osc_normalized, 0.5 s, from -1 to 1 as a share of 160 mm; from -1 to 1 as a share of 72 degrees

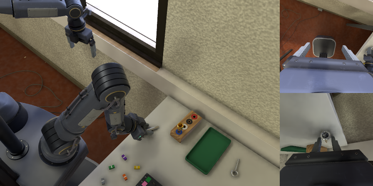R 336 -412 19, 54 -38 -76, 57 82 0, 34. L 445 -15 229, 0 0 -100, 0 -100 0, 110. Camera -206 -678 1092, 52 30 -80, 49 -87 0

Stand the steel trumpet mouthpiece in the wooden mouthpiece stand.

[0.002, 0.000, -0.009, 0.000, 0.000, 0.000, 1.00, 0.000, 0.001, 0.000, 0.000, 0.000, 0.000, -1.00]
